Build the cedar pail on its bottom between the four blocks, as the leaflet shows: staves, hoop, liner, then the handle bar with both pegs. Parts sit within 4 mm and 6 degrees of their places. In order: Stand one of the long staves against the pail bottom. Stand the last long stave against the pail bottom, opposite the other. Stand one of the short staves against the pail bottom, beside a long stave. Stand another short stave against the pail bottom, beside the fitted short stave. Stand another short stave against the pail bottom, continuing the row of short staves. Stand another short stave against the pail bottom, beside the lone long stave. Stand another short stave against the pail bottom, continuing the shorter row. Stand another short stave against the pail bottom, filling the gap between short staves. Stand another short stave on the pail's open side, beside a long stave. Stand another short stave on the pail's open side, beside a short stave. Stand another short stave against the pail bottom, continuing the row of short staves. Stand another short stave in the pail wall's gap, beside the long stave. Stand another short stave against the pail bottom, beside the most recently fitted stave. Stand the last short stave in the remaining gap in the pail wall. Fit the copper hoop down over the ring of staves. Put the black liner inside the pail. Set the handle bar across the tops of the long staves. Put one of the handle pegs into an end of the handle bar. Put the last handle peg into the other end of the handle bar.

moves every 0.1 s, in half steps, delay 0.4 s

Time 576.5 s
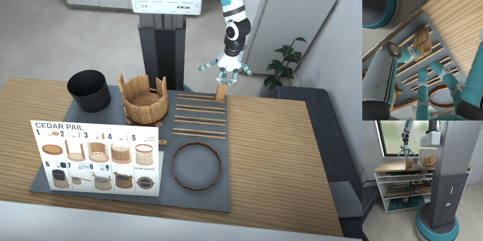C556 R553681423499600500490500400028t500478646i612464629m513518647r487518646l388464629e512540475

R499536502r503496500
R498538501t500505500m496495499r503496500
R498536501t500505500m496495499r503496500
R498528501t500505500m497495500r503496500
R497516503t500505500m497496500r503495500
R497504503t500500499m500500499r503495500
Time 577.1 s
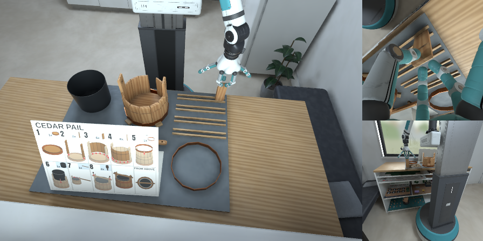C556 R553686423499600500490500400020t500482647i612464629m510514647r489515647l388464629e514543473

Rt500502499m499498499r501498499
Rt500507496i499500501m496494496r503496496l501500501
Rt500513494i497501503m493491495r505493494l503501503
Rt500515492i494502505m492489493r507490493l506502505
R498490501i494502505l506502505
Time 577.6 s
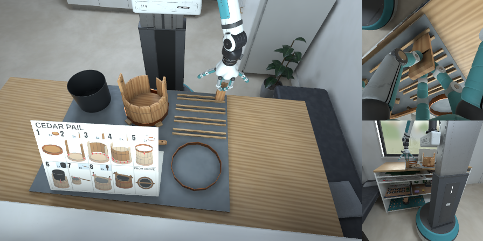C556 R553693423500600500490500400010t500486647i612464629m507510648r493510648l388464629e516547470

R496480499t500513492i494502505l506502505
R493472490i494502505l506502505
R487464480i494502504l506502504
R483448472i494502504m494488492l506502504
R480432467i493502504l506502504
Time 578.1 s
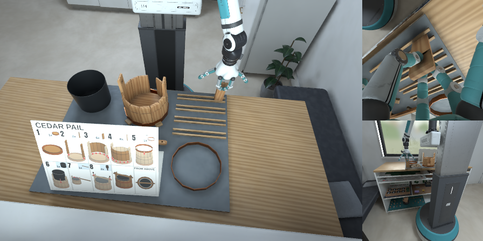C556 R553692423500600500490500400008t500488647i608465633m506510647r493510647l392465633e515547470

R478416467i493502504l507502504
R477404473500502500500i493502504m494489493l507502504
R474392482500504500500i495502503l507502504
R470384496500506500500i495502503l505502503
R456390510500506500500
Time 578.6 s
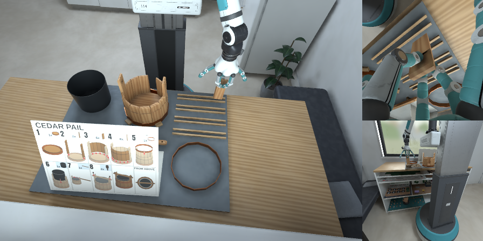C556 R550680416500600500490500400007t500488647i599468640m506509647r493509646l401468639e510541472

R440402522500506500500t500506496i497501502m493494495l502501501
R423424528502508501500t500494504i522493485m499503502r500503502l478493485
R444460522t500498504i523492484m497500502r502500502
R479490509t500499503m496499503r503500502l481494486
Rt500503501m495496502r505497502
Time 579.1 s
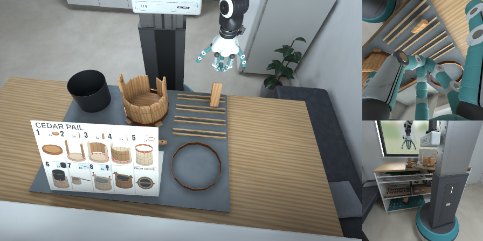C556 R541651413501600500487500401000t500494643i591471644m506505645r494505645l409471645e498528484

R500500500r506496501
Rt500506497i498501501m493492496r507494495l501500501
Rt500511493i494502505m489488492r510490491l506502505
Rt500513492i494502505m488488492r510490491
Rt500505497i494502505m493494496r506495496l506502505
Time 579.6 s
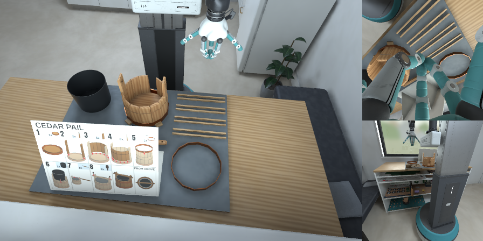C556 R531641417500600500483501401001t500492647i612464630m506506650r493506649l388464630e490523492

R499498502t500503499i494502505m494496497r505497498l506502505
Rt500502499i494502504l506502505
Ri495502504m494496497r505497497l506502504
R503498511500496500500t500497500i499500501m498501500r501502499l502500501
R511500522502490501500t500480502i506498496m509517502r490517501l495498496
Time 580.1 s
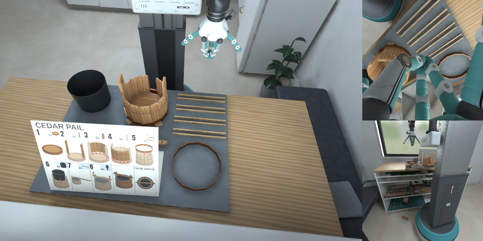C556 R531641416500600501483501401000t500494646i607465634m506504650r494504649l393465634e490523492

R523500538504482501500t500465501i511496492m518529499r481529499l489496491
R533500553506474502500t500468500i510497491m520530497r483526499l489497491
R543500568508468502500t500478498m515521497r487519498
R552502581510460501500t500491498i503499497m509512496r493511498
R558504589513456499500i502499498
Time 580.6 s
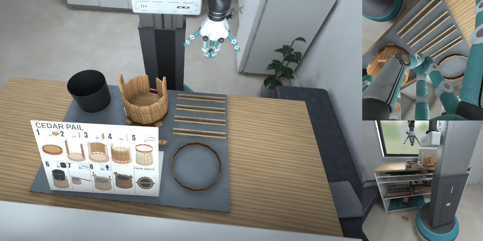C556 R532641419500600501487501401005t500488647i603467638m507506651r492508649l398467638e491522492

R559504593515456500500t500499500
R561504594515454500500i504499496m501502500
R561504592513454497500
R561504592514456496500
R559502593516456496500
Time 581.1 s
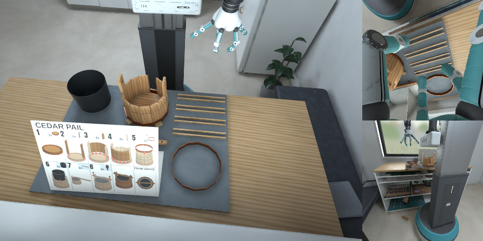C556 R544642435497600507516508402072t500454647i610464632m526535647r474535647l388464629e495521498

R559502592516456494500
R558504589516456494500
R553504579514462494500
R544502566514470494500
R530500548512478495500
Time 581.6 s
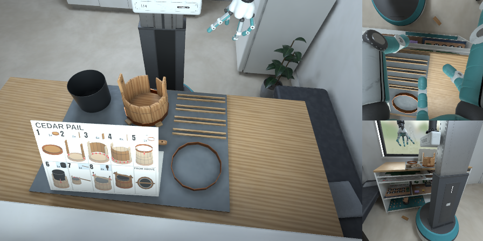C556 R562644464491598519559520422076t500454647i611464631m527537647r473537647l387464629e502522502

R522500533507484496500
R511500520503490497500
R502500509
hold
hold
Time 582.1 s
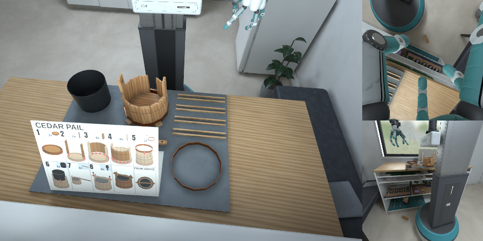C556 R575645483488596527581525447076t500454647i611464631m527537647r473537647l387464629e510525505

hold
hold
hold
R498498499
hold
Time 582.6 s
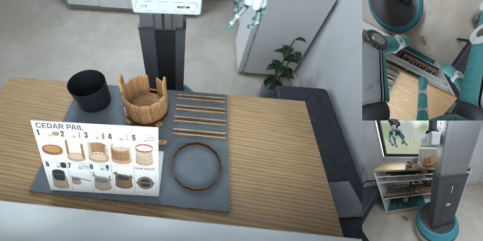C556 R577645487488595528585525453076t500454647i611464631m527537647r473537647l387464629e511525506

hold
Rt500493500i503499498m503505500r497504500l499499498
Rt500488501m504506501r496506501l504501503
Rt500488501i493502506r496506501l507502506
Rt500488500i493502506m504505500r496506500
Rt500488499m503504499r497505499l507502505
Rt500488499i493502505m503504499r497504499l507502505
Rt500488498i493502505m503503499l507502505
Rt500488498i493502505r499502500l507502505
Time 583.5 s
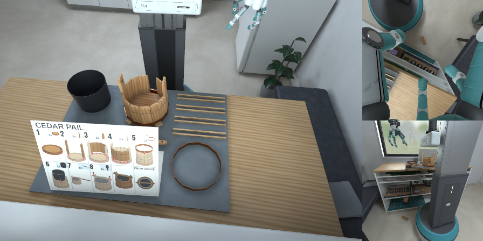C556 R577645487488595528585525453091t500444648i611464630m530542648r469542647l390464631e511525506

Rt500488497i493502505r499501500l507503504
Rt500489497i493503504l507503504
Rt500491498i493503504l507503504
Rt500494499i492503504l508502504
Rt500496499i492502504l508502504
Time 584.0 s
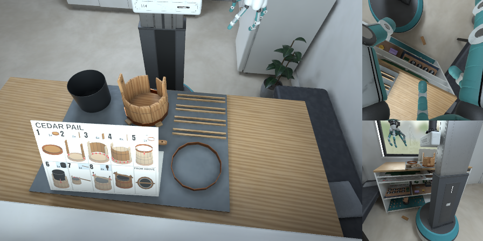C556 R577645487488595528585525453111t500425646i600467639m535547646r466547646l400467639e511525506

R496502501t500496499i492502504l508502503
R496508501t500496499i492502503l508503503e505512497
R498514499i492503503l508503503e504520499
R498520499t500497499i492503503l508503503e504528499
R498526501t500497499i492503503l508503502e502532499
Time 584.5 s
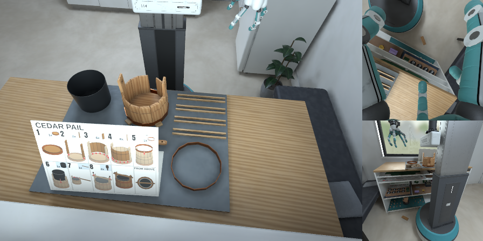C556 R577645487488595528585525453121t500412643i589471646m535548646r465548646l411471645e511525506

R498532501i492503502l508502502e504538499
R498538501t500498500i492503502l508502502e504542499
R498544501t500498500i492502502l508502502e507544498
R498548501i492502502l508503502e509546496
R498546501t500497499i492502501l508503501e507544496
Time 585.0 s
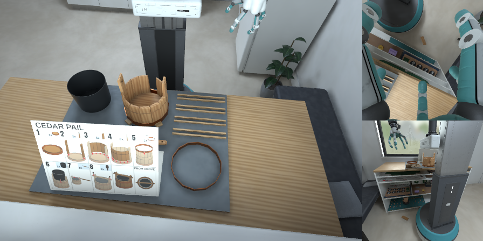C556 R577650486488595528585525453125t500407641i578475650m535548646r465548646l423475649e511530506

R498542501500500500500i492503501l508503501e505542497
R498538501t500497499i492503501l508503501e504542499
R498536499i492503501l508503501e502542499
R498536499t500498499i492502500l508503500e502542499
R498538501t500498499i494502500l508502500e502542499
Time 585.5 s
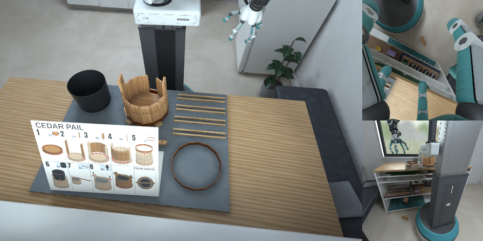C556 R577663486488595528585525453127t500404641i566478653m535548646r465548646l434479652e511542505

R498538501i496501500l508502500e502542499
R498538501i496501500l508502500e502542499
R498538501t500499500e502542499
R498540501t500499500e504542499
R498538499t500498500i498501499l503501499e504542499
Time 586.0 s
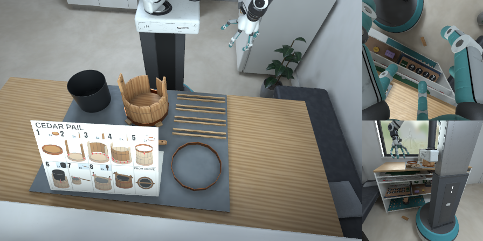C556 R577674486488595528585525453129t500400639i555482654m535548646r465548646l446483652e512553505

R498536499t500498499e502542499
R498536501t500497499i498501499e502542499
R498536501t500497498i497501499l502501499e502542499
R498540501t500497499i497501499l502501499e504542499
R498540499t500497499i497501499l502501499e505542497
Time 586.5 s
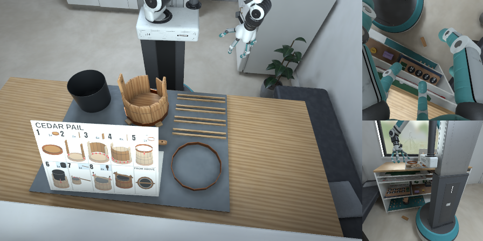C556 R577685486488595528585525453131t500398639i551483654m535548646r465548646l454485652e512564505

R499538502i497501499l502501499e504542499
R499536502t500497498i497501499l502501499e502542499
R498536501t500496497i497501499l502501499e502542499
R498536499i497501499l502501499e502542499
R498540499t500498499i497501499l502500499e502542499
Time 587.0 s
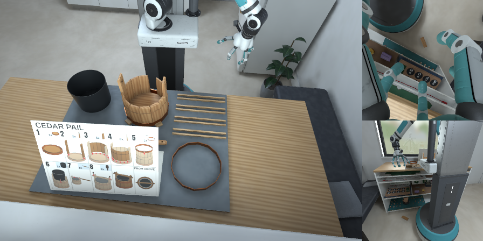C556 R577695486488595528585525453133t500394637i547485652m535548646r465548646l457486651e512575505

R498540501t500499500i497501499l502500499e502542499
R498540501t500499500l502500499e502542499
R498538501t500497498i498501499l502501499e502542499
R498538499t500496497i498501499l502501499e502542499
R498538499t500496497i498501499l502501499e502542499
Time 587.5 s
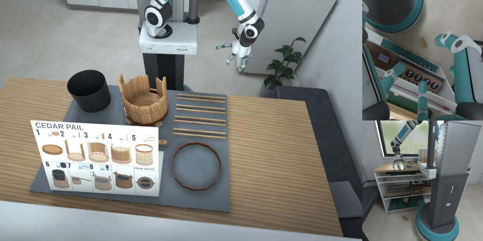C556 R577706486488595528585525453137t500389634i542486651m535548646r465548646l460487649e512586505

R498538501t500497497i498501499l502501499e502542499
R498538501i498500499e502542499
R499536502t500499499i498500499l501500499e502542499
R500538500t500500501i498500499e502542499
R498538499t500501501i498501499e502542499
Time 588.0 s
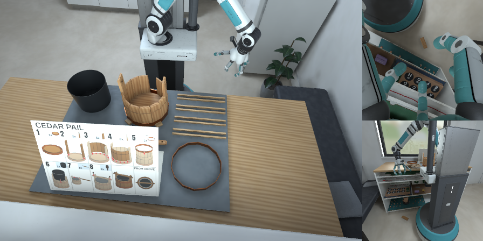C556 R577719486488595528585525453140t500384632i539488649m535548646r465548646l464488648e512598505

R498540501t500500501i498501499e502542499
R498540501t500501500e502542499
R498538501t500499500e502542499
R498538499e502542499
R498534499e502542501
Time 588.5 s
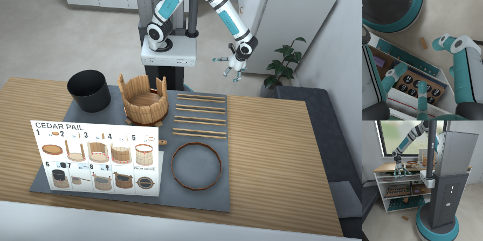C556 R577729486488595528585525453141t500383630i536488648m535548646r465548646l465489647e512609505

R499528502e498540501
R499522502e498532501
R498516501e502522501
R498510499e502514499
hold
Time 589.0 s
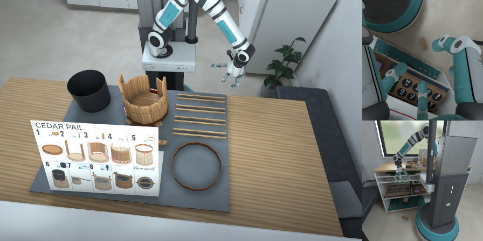C556 R577740486488595528585525453141t500383630i535489647m535548646r465548646l465489647e511620505

hold
hold
hold
R498502501
R498506501
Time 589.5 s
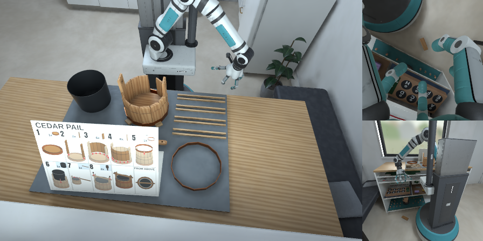C556 R577745486488595528585525453141t500383630i535489647m535548646r465548646l465489647e511625506

R499510502e502514499
R500518500e502524499
R498524499e502528499
R498528499e502532499
R498534501e502538499
R498540501e504542499
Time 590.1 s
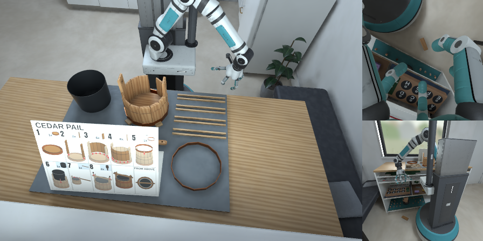C556 R577746487488595528585525453141t500383630i535489647m535548646r465548646l465489647e511626505

R498546501e507544498
R500550500e507544496
R500542500e505542497
R498536501e502540501
R498538501e502540499
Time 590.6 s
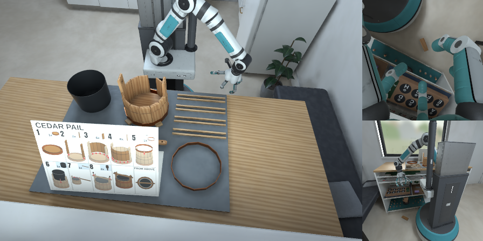C556 R577754486488595528585525453141t500383630i535489647m535548646r465548646l465489647e511635505

R498536499e502540499
R500536500e502540499
R500536500e502540501
R498538501e502542499
R498536501e500542500
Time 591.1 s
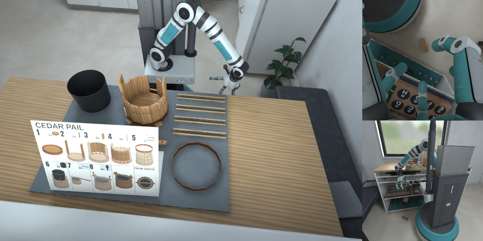C556 R577767487488595528585525453141t500383630i535489647m535548646r465548646l465489647e512647505

R498538499e502542499
R500538500e502542499
R500540500e504542499
R498540501e502542499
R498538501e502542499
